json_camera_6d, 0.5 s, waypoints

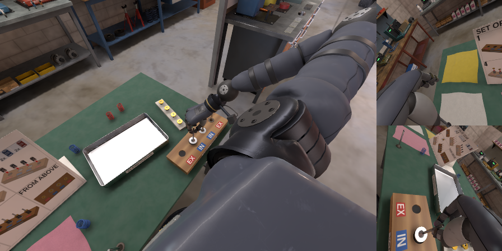R 23 24 649, -8 58 81, -96 16 -21, 0, tips 15 38 124, 16 54 125, 7 45 63, -11 43 56, -22 41 51. L -605 432 102, 0 57 82, 100 7 -5, 96, tips 15 12 123, 21 -106 124, 4 -106 125, -13 -107 122, -28 -104 102. Base. Head -50 55. Camera 673, 0 -57 -82
{"right": {"position": [0.023, 0.024, 0.649], "rotation": [0.254, 0.799, -0.545, -0.964, 0.164, -0.209], "gripper": 0.000, "thumb": [0.015, 0.038, 0.124], "index": [0.016, 0.054, 0.125], "middle": [0.007, 0.045, 0.063], "ring": [-0.011, 0.043, 0.056], "little": [-0.022, 0.041, 0.051]}, "left": {"position": [-0.605, 0.432, 0.102], "rotation": [0.092, -0.816, 0.571, 0.996, 0.075, -0.053], "gripper": 0.096, "thumb": [0.015, 0.012, 0.123], "index": [0.021, -0.106, 0.124], "middle": [0.004, -0.106, 0.125], "ring": [-0.013, -0.107, 0.122], "little": [-0.028, -0.104, 0.102]}, "base": [0.000, 0.000, 0.000], "head": [-0.872, 0.959]}

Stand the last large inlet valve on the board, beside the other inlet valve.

{"right": {"position": [0.022, 0.029, 0.655], "rotation": [0.253, 0.815, -0.522, -0.964, 0.165, -0.210], "gripper": 0.000, "thumb": [0.016, 0.046, 0.121], "index": [0.017, 0.045, 0.122], "middle": [0.007, 0.045, 0.063], "ring": [-0.011, 0.043, 0.056], "little": [-0.022, 0.041, 0.051]}, "left": {"position": [-0.605, 0.432, 0.102], "rotation": [0.092, -0.816, 0.571, 0.996, 0.075, -0.053], "gripper": 0.096, "thumb": [0.015, 0.012, 0.123], "index": [0.021, -0.106, 0.124], "middle": [0.004, -0.106, 0.125], "ring": [-0.013, -0.107, 0.122], "little": [-0.028, -0.104, 0.102]}, "base": [0.000, 0.000, 0.000], "head": [-0.871, 0.959]}
